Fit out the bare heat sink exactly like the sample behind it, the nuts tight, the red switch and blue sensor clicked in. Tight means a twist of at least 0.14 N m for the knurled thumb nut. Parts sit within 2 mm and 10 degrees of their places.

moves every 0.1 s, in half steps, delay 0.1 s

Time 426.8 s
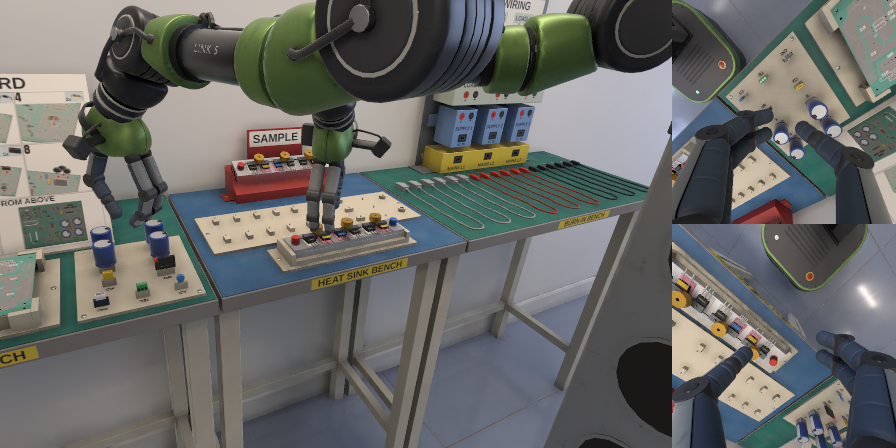C526 R506575408500600499478499402070t500456645i512543647m488543647e586501388 L434573394500600500404500529024t500521645i512480646m488480646e516504333

hold
hold
hold
hold
hold
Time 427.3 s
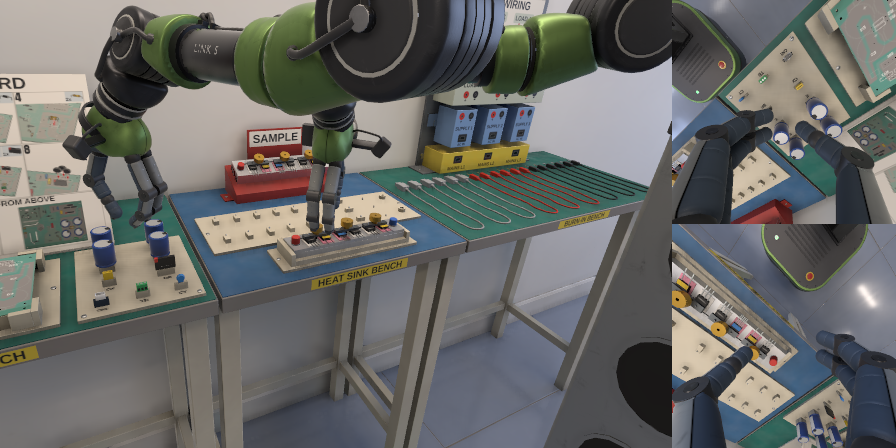C526 R506575408500600499478499402070t500456645i512543647m488543647e586501388 L434573394500600500404500529024t500521645i512480646m488480646e516504333

done
